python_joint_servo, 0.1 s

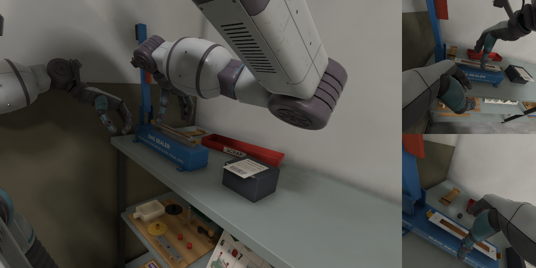R joints 69 10 -90 117 21 -101 95, 470 212 137, 3 5 -100, 100 5 3, 107, tips 21 -5 153, 33 120 155, 9 124 154. L joints -32 15 30 140 66 -66 18, 293 273 107, 6 -71 -70, -98 -19 11, 30, tips 21 -33 153, 30 -83 155, 6 -83 155. Torso joints 555. Base. Camera -27 -439 334, 68 68 -29, 72 -68 10
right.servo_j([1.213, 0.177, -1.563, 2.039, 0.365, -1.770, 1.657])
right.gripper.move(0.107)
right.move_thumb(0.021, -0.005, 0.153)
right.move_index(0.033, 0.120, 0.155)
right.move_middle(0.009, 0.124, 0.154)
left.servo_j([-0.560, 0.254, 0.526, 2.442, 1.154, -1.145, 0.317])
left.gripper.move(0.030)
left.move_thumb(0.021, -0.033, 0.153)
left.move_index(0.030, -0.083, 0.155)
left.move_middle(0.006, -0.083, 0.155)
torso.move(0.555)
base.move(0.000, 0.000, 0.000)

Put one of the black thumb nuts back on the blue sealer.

right.servo_j([1.255, 0.248, -1.563, 2.056, 0.411, -1.632, 1.526])
right.gripper.move(0.092)
right.move_thumb(0.021, 0.001, 0.153)
right.move_index(0.034, 0.110, 0.155)
right.move_middle(0.009, 0.113, 0.154)
left.servo_j([-0.559, 0.254, 0.527, 2.444, 1.154, -1.145, 0.318])
left.gripper.move(0.031)
left.move_thumb(0.022, -0.033, 0.153)
